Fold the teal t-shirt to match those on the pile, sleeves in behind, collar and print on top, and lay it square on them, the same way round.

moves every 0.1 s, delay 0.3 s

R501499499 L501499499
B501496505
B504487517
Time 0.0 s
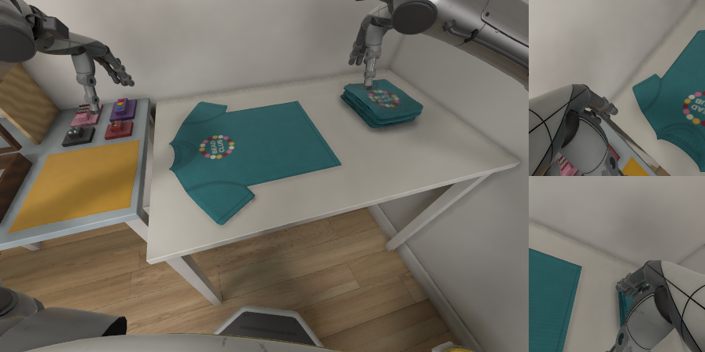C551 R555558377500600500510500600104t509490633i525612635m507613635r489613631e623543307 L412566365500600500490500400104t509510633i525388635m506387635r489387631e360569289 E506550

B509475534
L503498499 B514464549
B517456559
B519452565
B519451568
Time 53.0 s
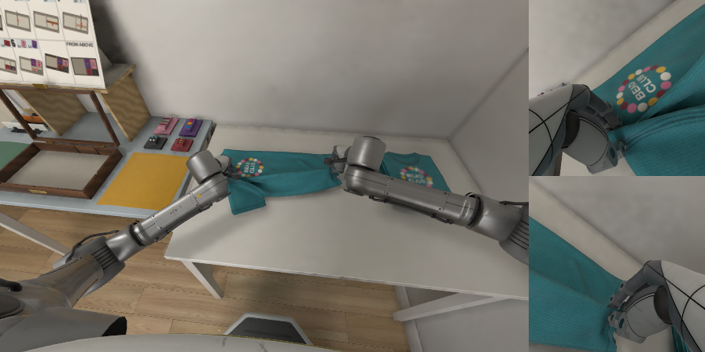C551 R562646375500600503509497600000t519551631i526561636m505558635r489554632e627592289 L464662378500600503491503400005t518454630i524434634m506431634r489432632e402627287 E506550

Rt504530482 Lt501481492m500506498r500501500
Rt504530482 L499500500t502479490i499515495m500507498r500502500
Rt504530482 Lt502476487i498518493m500509497r500502500
Rt504530482 Lt502477488r500502500
Rt504530482 L500500500t503472485i497520492m499510496r500502500
Rt504530482 Lt503471484i497521491
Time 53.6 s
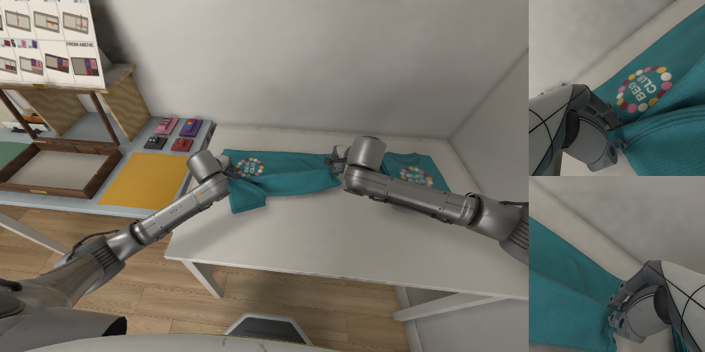C551 R562646375500600503509497600000t519551631i526561636m505558635r489554632e627592289 L464662378500600503491503400002t518452631i525435634m506434634r489435632e402627287 E506550

Rt504530482 Lt503471483i497522491m500510496r500502500
Rt504530482 L499501500t503471483m500511496
Rt504530482 Lt503471483
Rt504530482 Lt503470483i497523491
Rt504530482 Lt503470482r500501499
Rt504530482 Lt504469482m500511495r500502499
Rt504530482 L500501499t504469482i496523490
Rt504530482 Lt504469482m500512495
Rt504530482 Lt504468482
Rt504530482 Lt504468482
Rt504530482 Lt504468482i495524490
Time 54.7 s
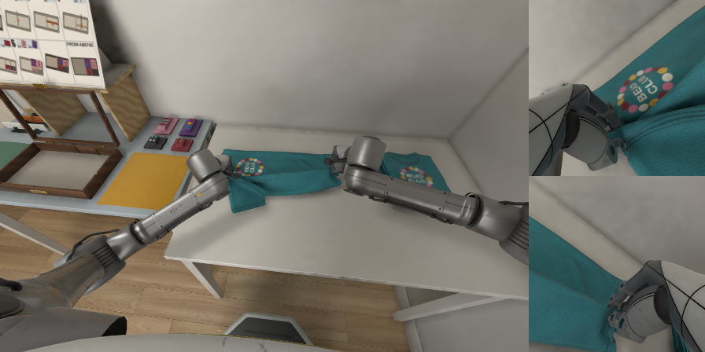C551 R562646375500600503509497600000t519551631i526561636m505558635r489554632e627592289 L464662379500600503491503400000t518452631i526435635m507436635r489439631e402627288 E506550

Rt504530482 Lt504468482r500502500
Rt504530482 Lt504468481
Rt504530482 Lt504468482i496525489m499513495
Rt504530482 Lt504468482
Rt504530482 Lt504467481m499513494r500502500
Rt504530482 L499500499t504467481
Rt504530482 L499498499t504467481
Rt504530482 L499495499t504467481
R500497499t504530482 L499491500t504467481
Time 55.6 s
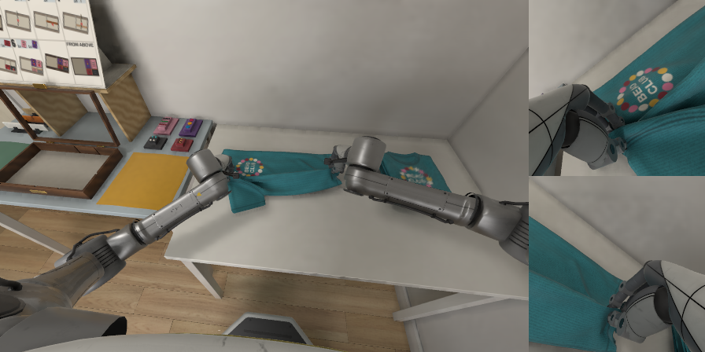C551 R562646375500600503509497600000t519551631i526561636m505558635r489554632e627592289 L464662379500600503491503400000t518452632i528436636m507436635r489440632e402627288 E506550

R500496500t504530482 L499487501t504467481
R500496501t504530482 L500485501t504467481
R500495501t504530482 L500482502t504467481e498492510
R500494502t504530482 L499480504t504467481e497491512
R500492503t504530482 L499478505t504467481
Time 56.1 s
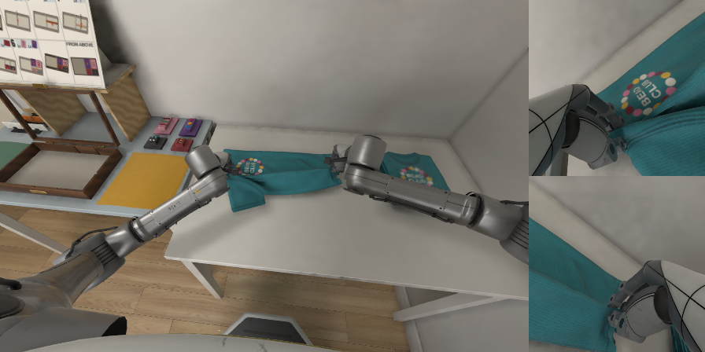C551 R562645375500600503509497600000t519551631i526561636m505558635r489554632e627591289 L464658379500600503491503400000t518452632i528436636m507436635r489440632e402626289 E506550

R500491504t504530482 L499477506t504467481
R500488505t504530482 L499476507t504467481
R501487507t504530482 L499476510t504467481i493525489
R502485509t504530482 L500476513t504467481
R502483511t504530482 L500477514t504467481m499514494
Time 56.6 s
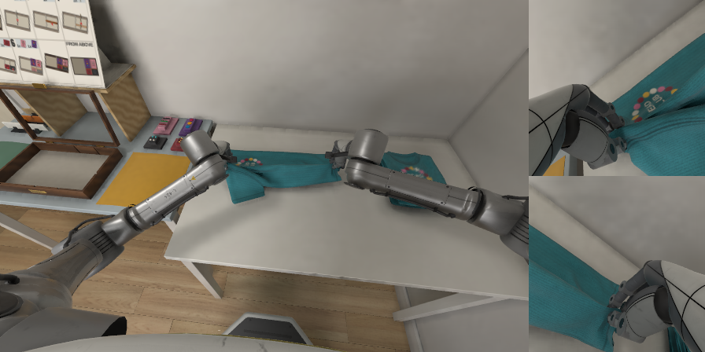C551 R562641377500600503509497600000t519551631i526561636m505558635r489554632e627589290 L464647382500600503491503400000t518452632i528435636m507436635r489440632e401622294 E506550

R501483513t504530482 L500478515t504466481r500502499
R501483513t504530482 L501478516t504466481
R501482515t504530482 L501479517t504466480r500503499
R501482517t504530482 L501480518t504466480i492525489m498515493
R501482519t504530482e493487513 L501481519t504466480
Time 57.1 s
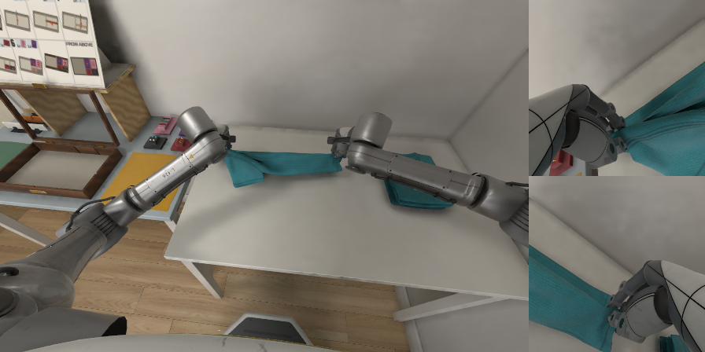C551 R563632384500600503509497600000t519551631i526561636m505558635r489554632e626584295 L464633391500600503491503400000t518452632i529436636m508435636r489441632e403615304 E506550

R502483519t504530482 L501482520t504466480
R502484519t504530482 L502484520t504465480
R502486520t504530482 L502486520t504465480m500516493
R502488520t504530482 L501487520t505465480
R502490518t504530482 L501489519t505465479
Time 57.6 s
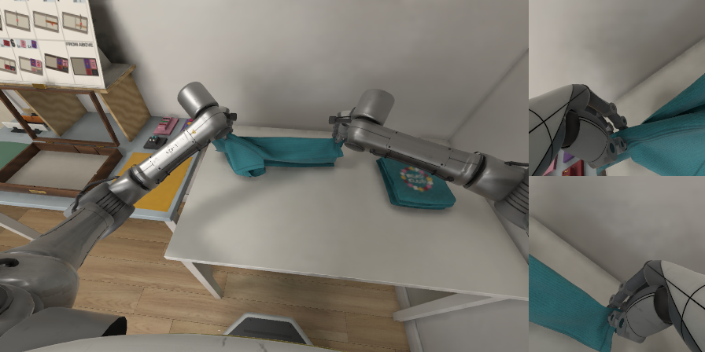C551 R564625394500600503509497600000t519551631i526561636m505558635r489554632e623579300 L464625401500600503491503400000t518452632i531437636m506435636r489441632e406609312 E506550

R502491516t504530482 L502491517t505464479i490524489r500502500
R501493514t504530482 L502492515t505464479
R501494512t504530482 L501493512t505465479
R501495510t504530482 L501495510t504465479i494527487
R501496507t504530482 L501496508t504465479
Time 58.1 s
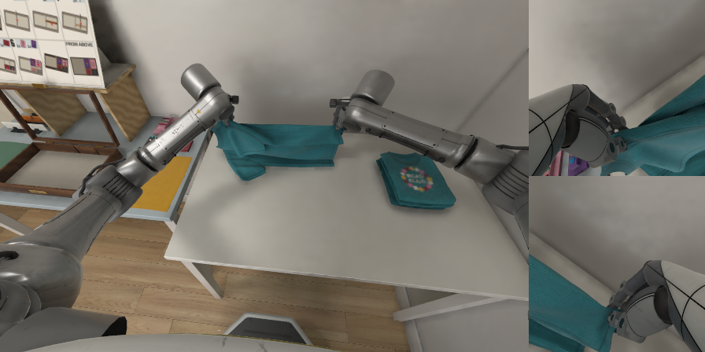C551 R565620404500600502509498600000t519551631i526561636m505558635r489554632e618575306 L466620411500600503491503400000t518452632i528436636m508436636r489443632e411602319 E506550

R500497505t504530482 L500497506t504465479e503493506
R500498503t504530482 L500497503t504465479
R500498502t504530482 L499498501t504465479
R500498500t504530482 Lt504465479
Rt504530482 L500499499t504465479
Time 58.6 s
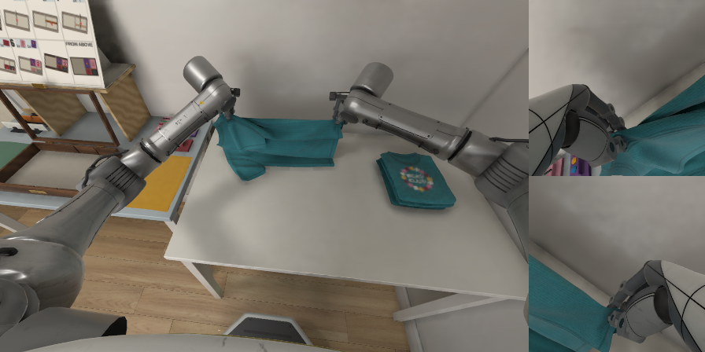C551 R565618409500600503509497600000t519551631i526561636m505558635r489554632e615574309 L466618417500600503491503400000t518451632i527436636m508436636r489444632e413598322 E506550

Rt504530482 Lt504465479
Rt504530482 Lt504465479
Rt504530482 Lt504465479
Rt504530482 Lt504465479
Rt504530482 Lt504465479
Rt504530482 Lt504465479
Rt504530482 Lt504465479
Rt504530482 Lt504465479
Rt504530482 Lt504465479
Rt504530482 Lt504465479
R500500499t504530482 L500500499t504465479
R500502498501500500500t504530482 L499502499501500500500t504465479
R499505498502500500500t504530482 L499504498502500500500t504465479
R499507497503500500500t504530482e501503498 L499506497503500500500t504465479
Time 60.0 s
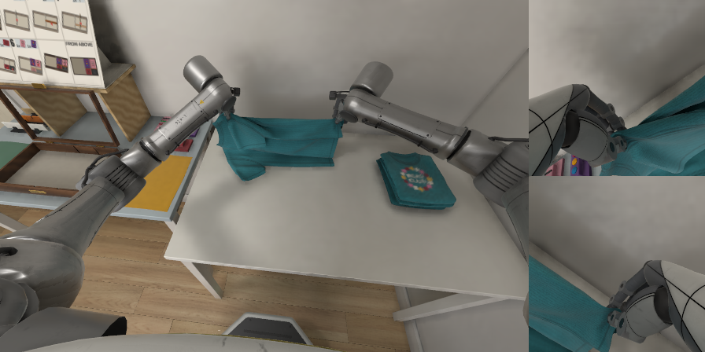C551 R566618410500600503509497600000t519551631i526561636m505558635r489554632e615574309 L466618417500600503491503400000t518451632i527436636m508436636r489444632e414598323 E506550

R500509496503500500500t504530482e501506497 L499509497503500500500t504465479
R500510496504500500500t504530482 L499511496504500499500t504465479
R499513495504500499500t504530482 L500513495504500499500t504465479
R499513494504500499500t504530482 L499513495504500500500t504465479
R499513493504500500500t504530482 L498514494504500500500t504465479
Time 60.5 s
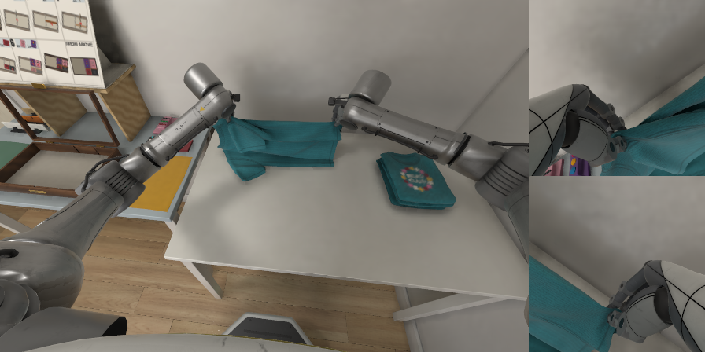C551 R566622409501600507509493599000t519551631i526561636m505558635r489554632e616577306 L466622417500600507491507401000t518451632i527436636m508436636r489444632e412602319 E506550

R499512492505500500500t504530482 L499513493505500499500t504465479
R499512491504500500500t504530482 L499512492504500499500t504465479
R499512490504500500500t504530482 L499511491504500500500t504465479
R499512489504500500500t504530482 L499511489504500500500t504465479
R499512488503500499500t504530482 L499512487503500499500t504465479
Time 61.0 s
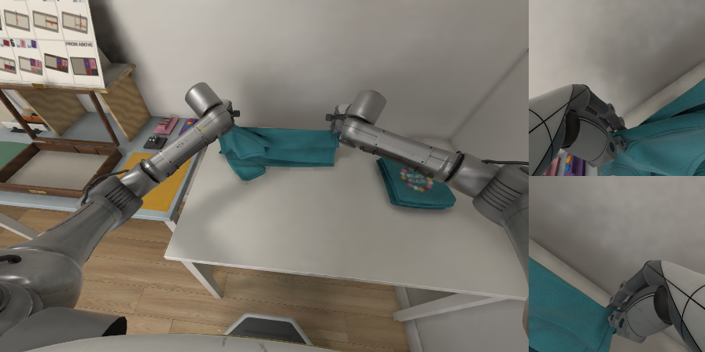C551 R565628407501599515509485599000t519551631i526561636m505558635r489554632e617583303 L465629415501599515492515401000t518451632i527436636m508436636r489444632e410608314 E506550

R499511487503500499500t504530482 L498511487503500499500t504465479
R498510486503500500500t504530482 L498510486503500500500t504465479
R499511485503500500500t504530482 L498510485503500500500t504465479
R499510485503500500500t504530482e504509490 L499511485503501500500t504465479
R498510485503500500500t504530482 L499511485503501500500t504465479
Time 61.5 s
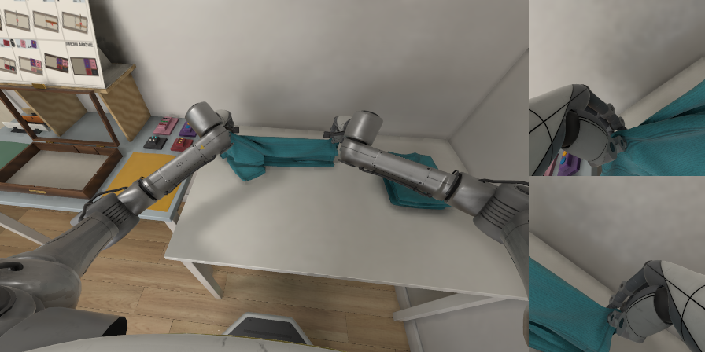C551 R565635401502598521509479597000t519551631i526561636m505558635r489554632e619590297 L465635409502598521492521403000t518451632i527436636m508436637r489444632e408615307 E506550

R498510485503500500500t504530482 L498510485503500500500t504465479
R498510485503499499500t504530482 L498510485503500499500t504466479
R499510485503500499500t504530482 L499510485503500499500t504466479
R499510486503500500500t504530482 L499510486503500500500t504466479e496508486
R499510486503500500500t504530482 L499510486503500500500t504466479e496507486
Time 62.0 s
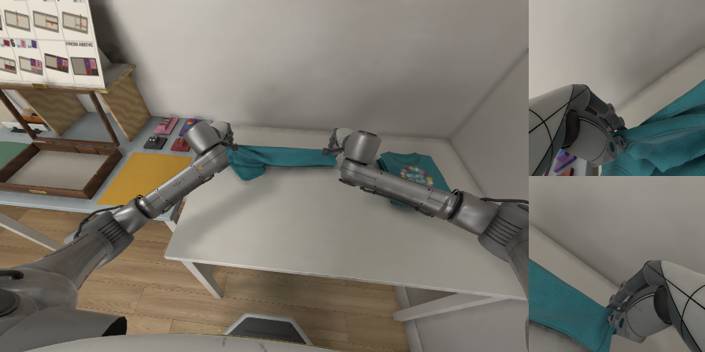C551 R564641394502596527509473596000t519551631i526561636m505558635r489554632e622596291 L464641402502596527491527404000t518451632i527435636m508436637r489444632e405621298 E506550

R499510485503500500500t504530482 L498509485503500500500t504466479e497508485
R498509485503500500500t504530482 L498509485503500499500t504466479e498509485
R498509485t504530482 L498509485t504466479e498508485
R499509484501500500500t504530482 L498509484501500500500t504466479e498506486
R499508483501500500500t504530482 L499508484t504466479
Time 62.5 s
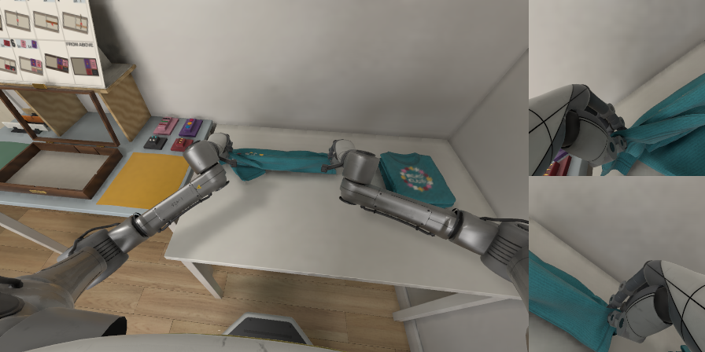C551 R563647387503595532509468594000t519551631i526561636m505558635r489554632e623602284 L464647395503595532491532406000t519451632i527435636m508436637r489444632e403626289 E506550

R498508482t504530482 L498508483t504466479
R498508483t504530482 L498508482t504466479
R498508482t504530482e503504491 L498508481t504466479
R498506481t504530482 L498507481t504466479
R498506481t504530482 L498506482t504466479
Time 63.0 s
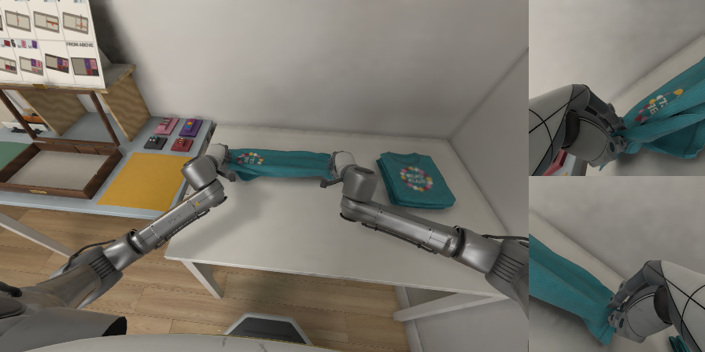C551 R563652379503594534509466594000t519551631i526561636m505558635r489554632e624607277 L463652387503594534492534406000t519451632i527435636m508436637r489444632e401630281 E506550

R498505482t504530482 L498505482t504466479
R498505482t504530482 L498505482t504466479
R498504483t504530482 L499504483t504466479
R499504485t504530482 L499504485t504466479e496501490
R499502487t504530482 L499502487t504466479
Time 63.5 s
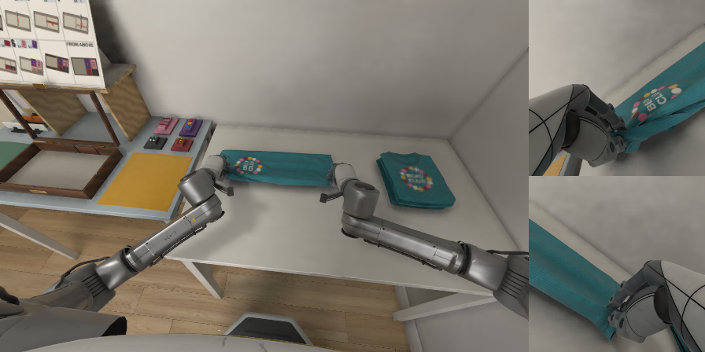C551 R562656369503594534509466594000t519551631i526561636m505558635r489554632e626610271 L462656377503594534492534406000t519451632i527435636m508436637r489444632e399633272 E506550

R499502489t504530482e502500497 L498502489t504466479
R499501491t504530482 L498501491t504466479
R499500493t504530482 L499500493t504466480
R499499495t504530482 L500500495t504466480
Rt504530482 L500500497t504466479
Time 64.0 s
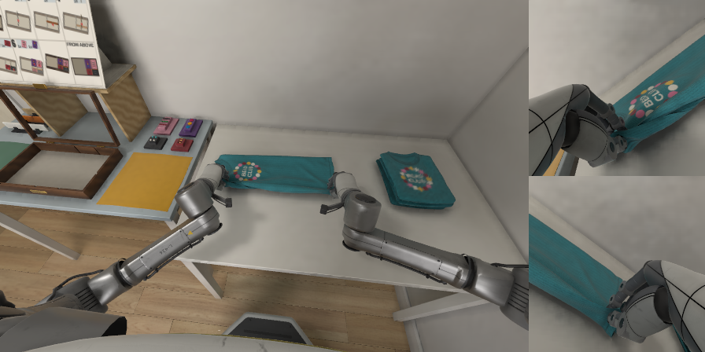C551 R561658362503594534509466594000t519551631i526561636m505558635r489554632e628611267 L461658370503594534492534406000t519451632i527435636m508436637r489444632e398634266 E506550

R500500499t504530482 Lt504466479
R500500499t504530482 Lt504466480
Rt504530482 Lt504466480
Rt504530482 Lt504466479
Rt504530482 Lt504466479
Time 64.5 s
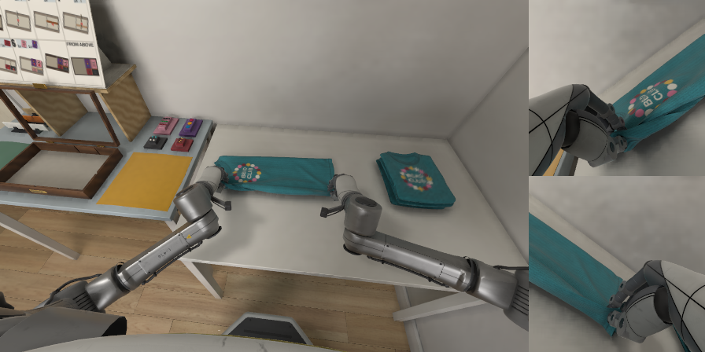C551 R561658360503594534509466594000t519551631i526561636m505558635r489554632e628611265 L461658368503594534492534406000t519451632i527435636m508436637r489444632e397634264 E506550

Rt504530482 Lt504466480
Rt504530482 Lt504466480
Rt504530482 Lt504466479
Rt504530482 Lt504466479
Rt504530482 Lt504466480
Rt504530482 Lt504466480
Rt504530482 Lt504466479
Rt504530482 Lt504466479
Rt504530482 Lt504466480
Rt504530482 Lt504466480
Rt504530482 Lt504466479
Rt504530482 Lt504466479
Rt504530482 Lt504466480
Rt504530482 Lt504466480
Rt504530482 Lt504466479
Rt504530482 Lt504466479
Rt504530482 Lt504466480
Rt504530482 Lt504466480
Rt504530482 Lt504466479
Rt504530482 Lt504466479
Rt504530482 Lt504466480
Rt504530482 Lt504466480
Rt504530482 Lt504466479
Rt504530482 Lt504466479
Rt504530482 Lt504466480
Rt504530482 Lt504466480
Rt504530482 Lt504466479
Rt504530482 Lt504466479
Rt504530482 Lt504466480
Rt504530482 Lt504466480
Rt504530482 Lt504466479
Rt504530482 Lt504466480
R500500498t502525486i495478490m501490495r500501500 L500500498t503472484i494524489m498513493r500499500
R499501497t500510496i497487495m501495497r500503500 L499501496t501487495i496515495m499509496r500498500
R499501495t498491503i499499499m501503500r500509500 L499501495t498507501i497503498m499502498r500493500
R499500494t498489503i500500499m501502500r500505500 L499500495t498510502i497502499m500503499r500496500
R500500494t497486503i499500499m501505500r500506500 L500500494t498512502i498501499m500500499r500495500
R500499494t499492502i500501500m500502500r500501500 L499500494i499500500m500500499r500498500
R499499494t499495501i500503500m500504500r500504500 L499499493t499505500i500496500m500496500r500495500
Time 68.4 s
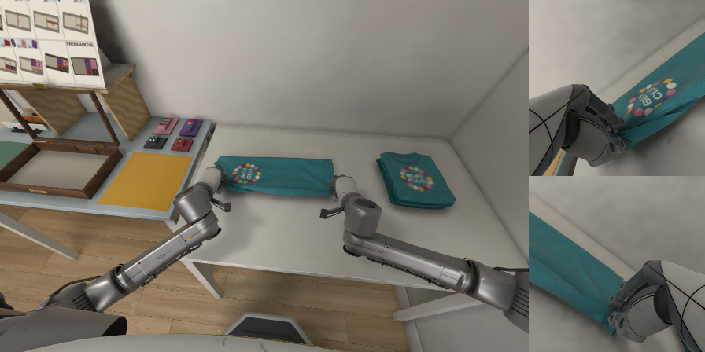C551 R561659359503594534509466594000t519550631i526563636m506559635r489558631e628612265 L461659367503594534492534406001t518453633i527436636m507436636r489441632e397635263 E506550

R499499493t499495500i500506500m500506500r500507500 L499499493t499505500i500493500m500493500r500493500
R499499492t499493499i500509500m500509500r500510500 L500499492t499507500i500490500m500490500r500491500
R499499491t500498499i500503500m500502500r500503500 L499499491t500501500i500498500m500499500r500499500
R499499487m499500500r499500500 L499499487t500501500i500499500m500499500r500499500
R498498483t500499500i500501500m500501500r500501500e504499493 L498498483
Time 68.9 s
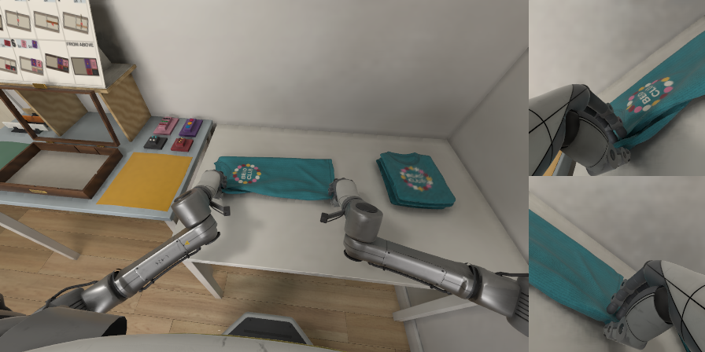C551 R561659355503594534508466594016t516534635i525567635m507567635r489567631e629613262 L461659363503594534492534406019t516467634i525432635m507432635r489431632e396635260 E506550

R498495482t499495500i500505500m500505500r500505500 L498495482t499505500i500496500m500495500r500495500
R499492483t500498500i500501500m500501500r500501500 L498492483t500501500i500499500m500499500r500499500e494497492
R498487486t499497500i500503500m500503500r500503500 L499487487t500503500i500497500m500497500r500497500e494496497
R498482490t500499500i500501500m500501500r500501500 L499482490t500500499i500499500m500499500r500499500e495497501
R499480495t499496500i500505500m500505500r500505500 L499480494t499504500i500496500m500496500r500496500e496498506
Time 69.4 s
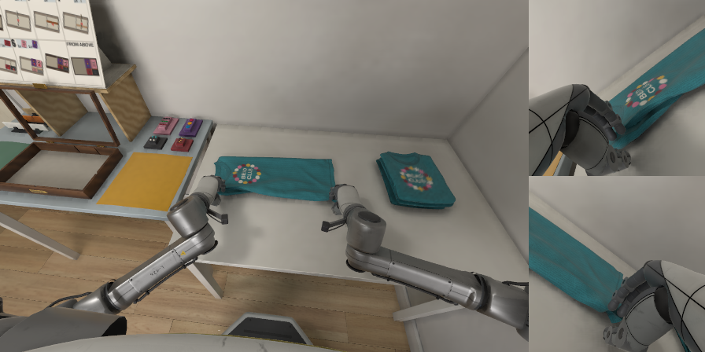C551 R560658349503594534509466593024t515531634i525571635m506571635r489572631e630612259 L460658357503594534492534406026t515470634i525429635m507428635r489428632e395635254 E506550

R500480498499500500500t500499500i500501500m500501500r500501500 L500481498499500500500t500501500i500499500m500499500r500499500e498497511
R500481500497500500500t499496500i500504500m500504500r500504500 L500481500498500500500t499504500i500497500m500497500r500497500
R500482501496500500500t500499500i500501500m500501500r500501500 L500481501497500501500t500501500i500499500m500499500r500499500
R500482501496500500500t499496500i500504500m500504500r500504500 L500482501495500501500t499504500i500496500m500496500r500496500
R500482502495500500500t500499500i500501500m500501500r500501500 L500482502494500500500t500501500i500499500m500499500r500499500
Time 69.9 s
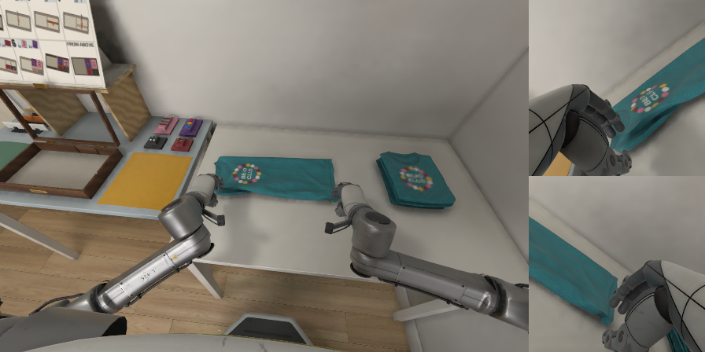C551 R560649345503594534508466594032t515527634i525575635m506575635r489576632e633610259 L460649352503594534492534406033t515474634i525425635m507425635r489424632e392634255 E506550

R500483503494500500500t499496500i500503500m500503500r500503500 L500484503494500501500t499503500i500497500m500497500r500497500
R500485503495500500500e503487516 L500485503495500501500
R500489502496500500500 L500488502496500500500
R500493501497500500500 L500492501497500500500
R500495500 L500496500
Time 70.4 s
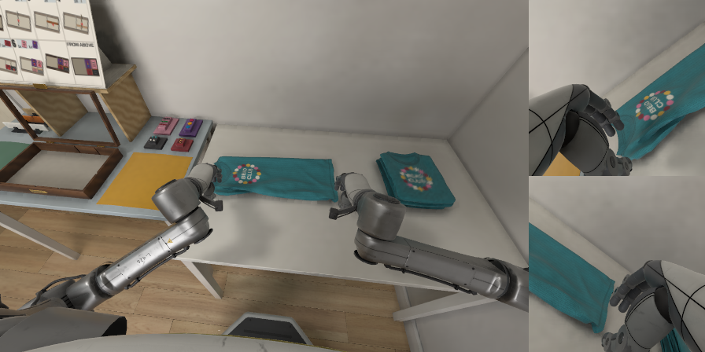C551 R560639346502597524509475597041t514522634i525579635m506579635r488580632e634603266 L460639354502597524491525403041t514478634i525421635m507421635r489420632e393631267 E506550

L500498500
hold
hold
B500499502
B499493510
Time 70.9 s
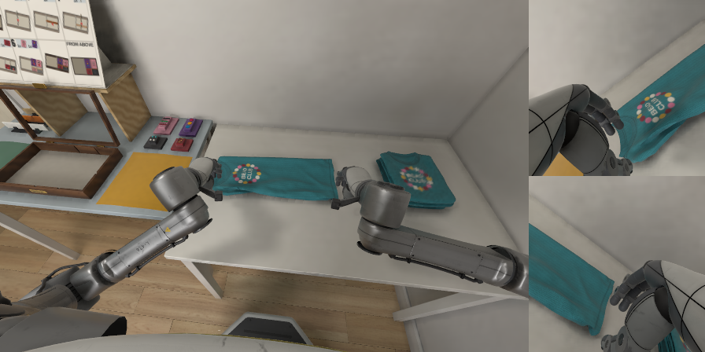C551 R560637346502598521509479597043t514521634i525580635m506580635r488581632e635601268 L460637354502598521491521403043t514479634i525420635m507420635r489419632e393630270 E506550

B498488518
B498488517
hold
B499498502
B499499502
R497499500500500500500 B500498504
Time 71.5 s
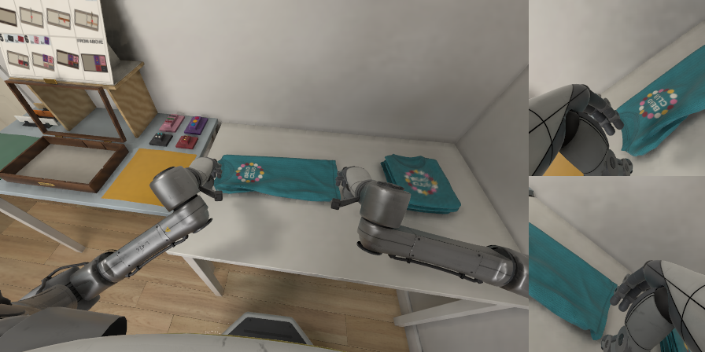C551 R560637346502598521509479597043t514521634i525580635m506580635r488581632e634601269 L460636354502598521491521403043t514479634i525420635m507420635r489419632e393630270 E506550

B500497505
B499496506
B499495507
B499494509
B499493510
